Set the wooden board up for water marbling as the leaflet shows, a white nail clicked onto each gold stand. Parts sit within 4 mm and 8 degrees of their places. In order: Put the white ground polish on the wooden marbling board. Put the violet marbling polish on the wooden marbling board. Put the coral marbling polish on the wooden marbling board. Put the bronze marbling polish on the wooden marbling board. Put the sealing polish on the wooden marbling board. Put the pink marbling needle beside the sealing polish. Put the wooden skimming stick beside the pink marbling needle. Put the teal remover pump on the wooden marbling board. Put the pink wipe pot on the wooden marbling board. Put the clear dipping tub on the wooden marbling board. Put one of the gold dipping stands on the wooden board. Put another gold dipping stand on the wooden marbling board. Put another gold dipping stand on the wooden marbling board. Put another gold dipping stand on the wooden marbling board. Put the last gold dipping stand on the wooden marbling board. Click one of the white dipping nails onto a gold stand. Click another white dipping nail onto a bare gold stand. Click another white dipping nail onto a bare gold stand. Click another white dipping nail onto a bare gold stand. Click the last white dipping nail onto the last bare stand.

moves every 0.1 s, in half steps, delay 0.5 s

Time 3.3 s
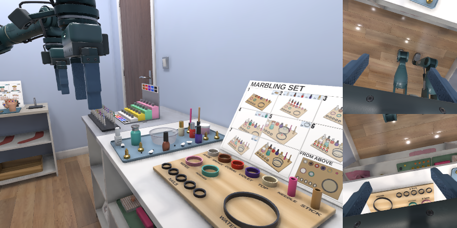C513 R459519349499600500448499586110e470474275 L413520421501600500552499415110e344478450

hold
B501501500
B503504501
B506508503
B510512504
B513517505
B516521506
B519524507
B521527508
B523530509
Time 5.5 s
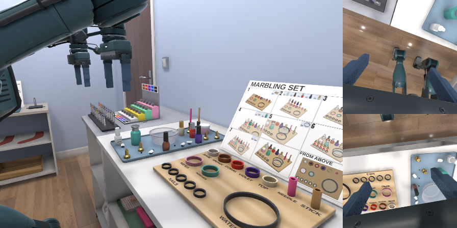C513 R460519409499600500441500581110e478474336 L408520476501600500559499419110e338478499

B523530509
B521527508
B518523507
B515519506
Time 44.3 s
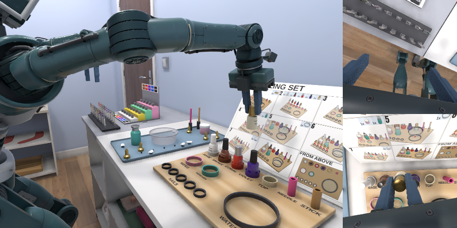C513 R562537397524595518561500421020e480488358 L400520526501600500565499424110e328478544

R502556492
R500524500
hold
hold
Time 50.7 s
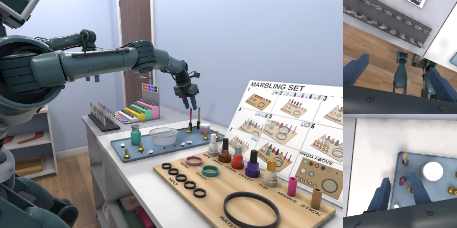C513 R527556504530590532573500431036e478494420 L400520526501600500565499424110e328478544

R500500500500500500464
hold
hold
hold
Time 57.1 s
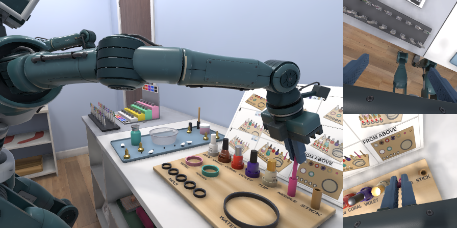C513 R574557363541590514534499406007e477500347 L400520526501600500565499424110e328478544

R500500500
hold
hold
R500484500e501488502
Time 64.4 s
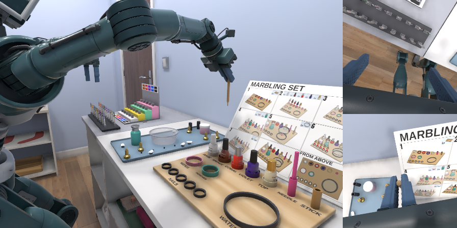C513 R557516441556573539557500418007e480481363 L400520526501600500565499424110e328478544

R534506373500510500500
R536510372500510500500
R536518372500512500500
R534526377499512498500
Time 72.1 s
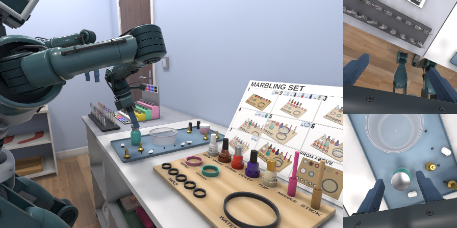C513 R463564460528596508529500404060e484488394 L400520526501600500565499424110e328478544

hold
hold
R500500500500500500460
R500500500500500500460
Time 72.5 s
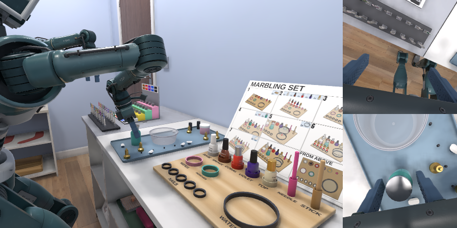C513 R463574460528596508529500404060e485493396 L400520526501600500565499424110e328478544

R500500500500500500460
R500500500500500500460
R500500500500500500490
R500500500500500500490
R501486497500500500490
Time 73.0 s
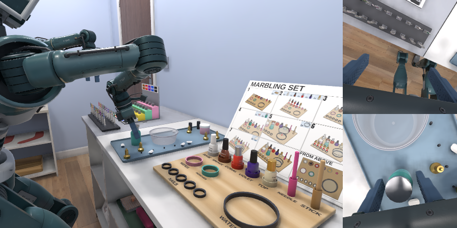C513 R463574460528596508529500404054e485494396 L400520526501600500565499424110e328478544

R503462496
R517444482e498466462
R539436459
R561444436499502498500
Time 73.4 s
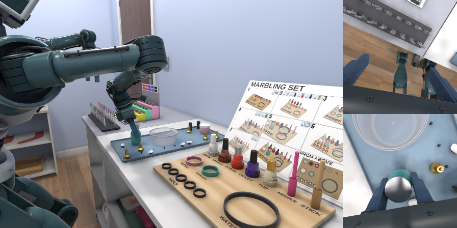C513 R463574460528596508529500404040e485494396 L400520526501600500565499424110e328478544

R577462420
R584482412
R587494408499502498500e472520381
R587500408
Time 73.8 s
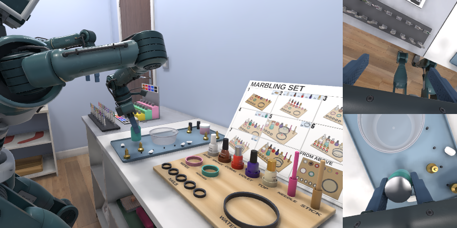C513 R465567458528596509529500404040e485490392 L400520526501600500565499424110e328478544

R586506411497502499500
R586510411
R588510410499502498500
R587508408499502498500
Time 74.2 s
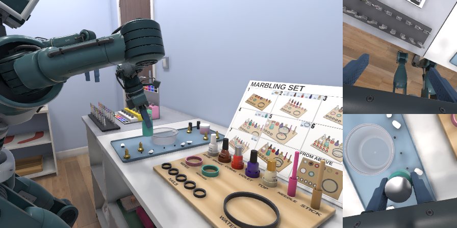C513 R480559443528595508528500404040e483490367 L400520526501600500565499424110e328478544

R587508408
R583510413500502500500
R580510416
R569512429499502498500
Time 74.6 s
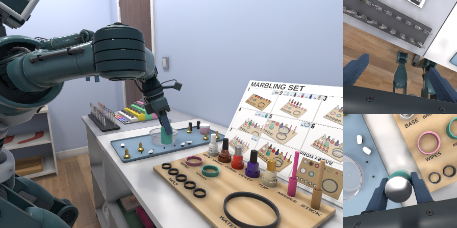C513 R498560423529595507527499404040e475497345 L400520526501600500565499424110e328478544

R550516448
R531514470
hold
hold
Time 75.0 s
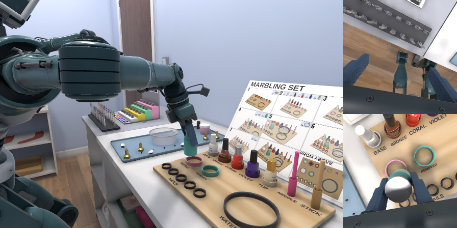C513 R517562403529595507526500403040e466503333 L400520526501600500565499424110e328478544

R500498500
hold
R500500500
R499504503
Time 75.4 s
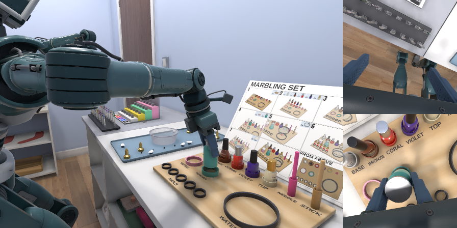C513 R529565391530595507525499403040e464505330 L400520526501600500565499424110e328478544

R497510506501500502500
R495516507504500503500
R497518504
R500518500
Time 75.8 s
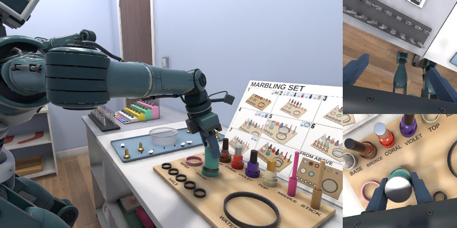C513 R529565391530595507525499403040e464505330 L400520526501600500565499424110e328478544

R500520500
R500516500
R500508500
hold
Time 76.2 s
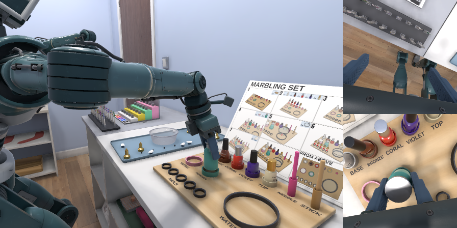C513 R528567392529595508525500403040e464505331 L400520526501600500565499424110e328478544

hold
R500502500500500500528
hold
hold
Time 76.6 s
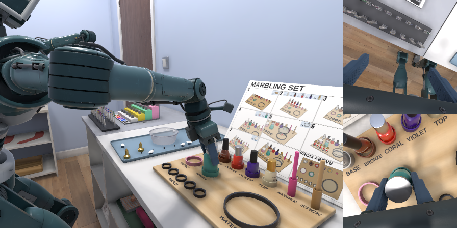C513 R528571392529595508525501403040e465505331 L400520526501600500565499424110e328478544

hold
hold
hold
R500482500
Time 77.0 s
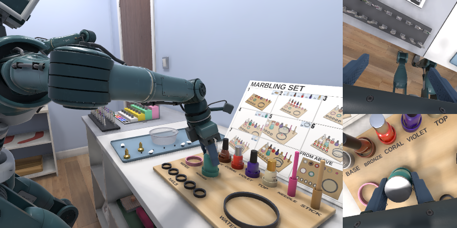C513 R528572392529595508525501403046e465505331 L400520526501600500565499424110e328478544

R498454501
R499424507500498500500
R501402515499496498500
R505394536501494497500
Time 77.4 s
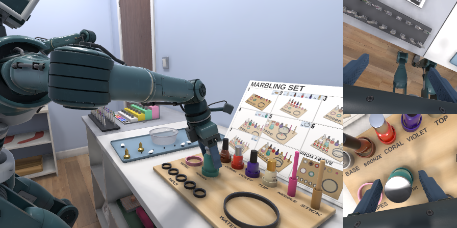C513 R528572392529595508525501403068e465505331 L400520526501600500565499424110e328478544

R509400559500490496500e529464537
R513418584502488495500e539452552
R517438604502484492500e544452565
R517464616504482491500e540454571
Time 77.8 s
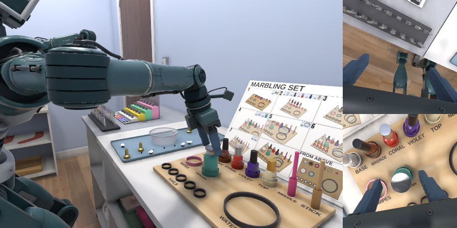C513 R528560393529595509526501403068e464504330 L400520526501600500565499424110e328478544

R518484622504480491500e540462579
R519498624504480491500e535468583
R517512625506480490500e533478587
R518520622506480490500e528492587
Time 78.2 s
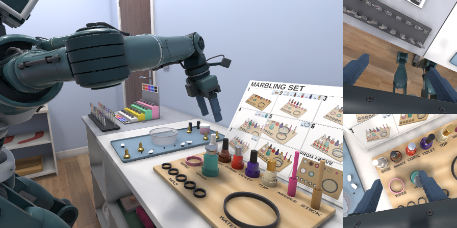C513 R531540408532594512533500406068e470498337 L400520526501600500565499424110e328477544

R519526624506480490500e525502589
R518532622507480492500e521506593
R516534623507480492500
R517542616507482492500
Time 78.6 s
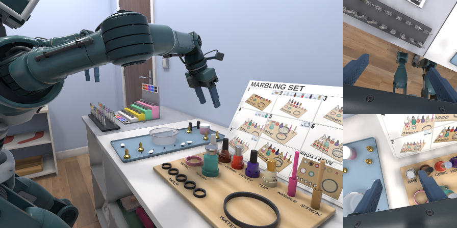C513 R535537434536591519546500411068e479489354 L400520526501600500565499424110e328478544

R517550616509482491500
R515562605508482494500
R514576594506484494500
R511582571506488494500
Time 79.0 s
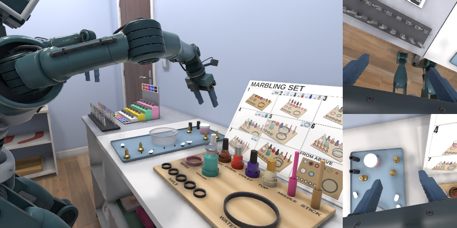C513 R539543460539588528559500419068e484488374 L400520526501600500565499424110e328478544

R508578541
R506556515503498496500
R504526503
R502506499
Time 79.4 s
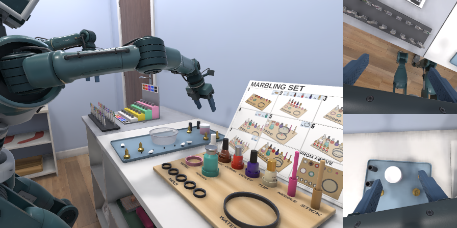C513 R542554484538584537569500428068e485495395 L400520526501600500565499424110e328478544

R502502499500500500500
hold
hold
R497518499
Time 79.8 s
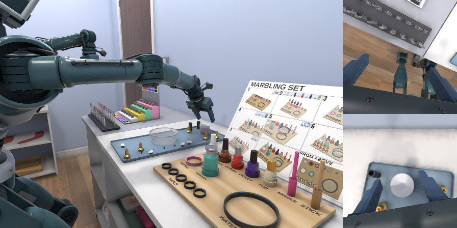C513 R543567492539583541572500431068e483505407 L400520526501600500565499424110e328478544

R496536497
R496544497
R500536500
R500522500
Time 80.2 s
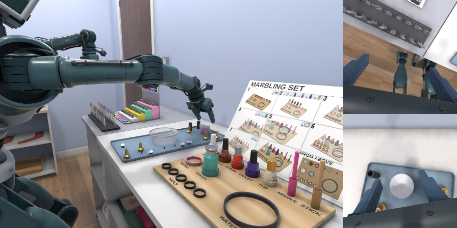C513 R543568492539582541572500431068e483505407 L400520526501600500565499424110e328478544

hold
hold
R500500500500500500460
R500500500500500500460
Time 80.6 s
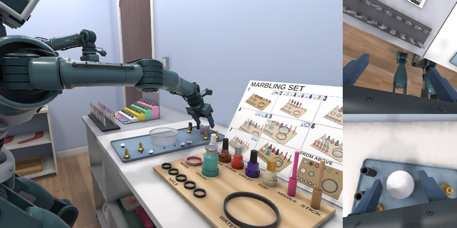C513 R543575492539582541572500431068e483508407 L400520526501600500565499424110e328478544

R500500500500500500460
R500500500500500500460
R500500500500500500460
R500500500500500500490
R499496498500500500490
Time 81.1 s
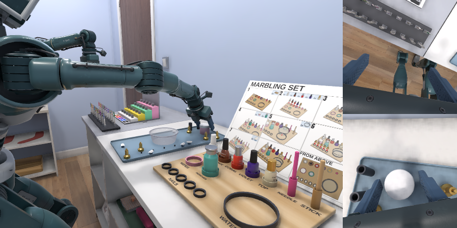C513 R543576492539582541573500431063e483510408 L400520526501600500565499424110e328478544

R499474494500500500490
R496450484
R486436453
R477440419e517442400
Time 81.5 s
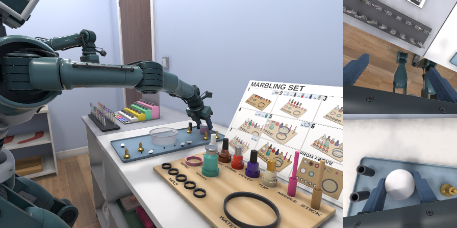C513 R543576492539582541573500431048e483510408 L400520526501600500565499424110e328478544

R472454393500502500500e510450379
R465470380
R462482375
R463490372498502501500
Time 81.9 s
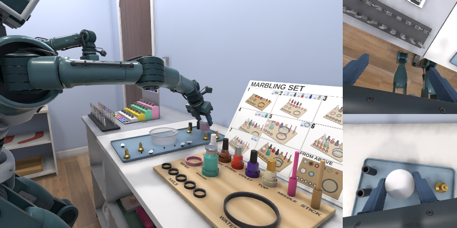C513 R542569489539582541573500431048e484506405 L400520526501600500565499424110e328478544

R463494372
R464494374500502500500
R465496371
R465500371
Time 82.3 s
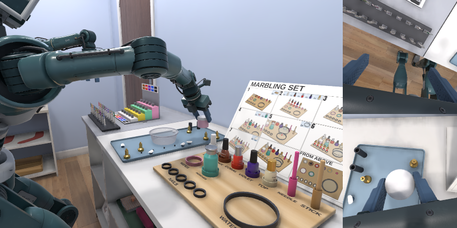C513 R535561466540582541572500430048e486497380 L400520526501600500565499424110e328478544

R466512377498502501500
R469528387
R477544419
R487548455
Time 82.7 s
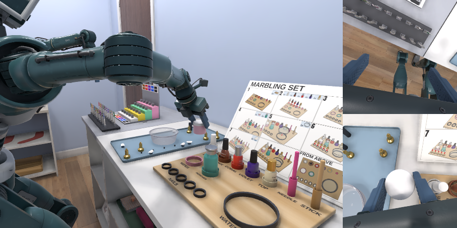C513 R527559439540582540571500429048e479498352 L400520526501600500565499424110e328478544

R493536479
hold
hold
hold
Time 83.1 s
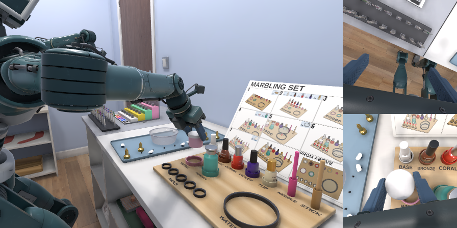C513 R520563414540582540570500428048e463505329 L400520526501600500565499424110e328478544

R501508502
R499516503
R498518501
R500516500
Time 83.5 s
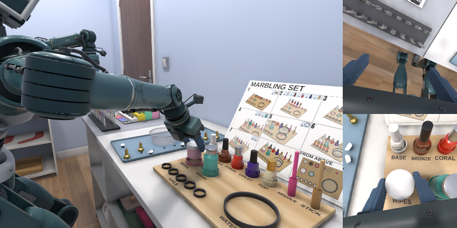C513 R519568410540583540570500429048e459507326 L400520526501600500565499424110e328478544

R500518500
R500518500
R500510500
R500504500
hold
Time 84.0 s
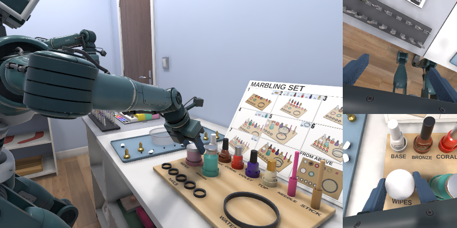C513 R519571411540583540570500429048e459507326 L400520526501600500565499424110e328478544

hold
R500502500500500500520
hold
hold
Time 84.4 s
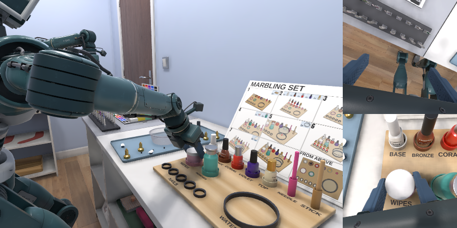C513 R519574411540583540570500429048e460507327 L400520526501600500565499424110e328478544

hold
hold
hold
R500486500
R500460500
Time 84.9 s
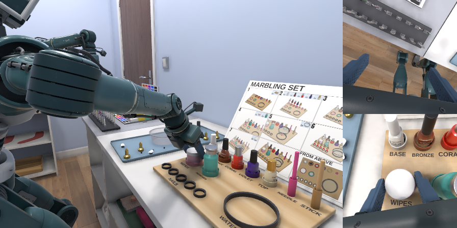C513 R518574411540583540570500429058e460507327 L400520526501600500565499424110e328478544

R494438510500502504500
R487432527498504510500
R477446551497506520500
R468470576495510530500
